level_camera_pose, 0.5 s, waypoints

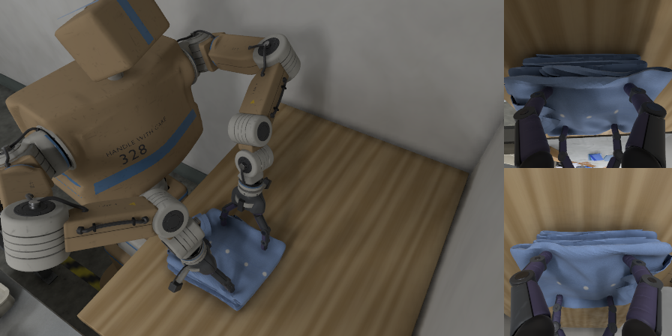R -119 877 450, 11 98 16, -82 0 57, 112, tips 0 -65 146, 0 64 146. L -38 877 565, -13 97 -21, 82 -1 -57, 112, tips 0 65 146, 0 -64 146. Base. Camera 1744, -1 74 67, 100 2 0
R470719363511598516418500557112t500500500i500500500 L491719391487597479582499443112t500500500i500500500 B500500500

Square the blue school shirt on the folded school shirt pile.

R468720364511598516418500557111t500501500 L489720392487597480582499443112t500498501i500500501
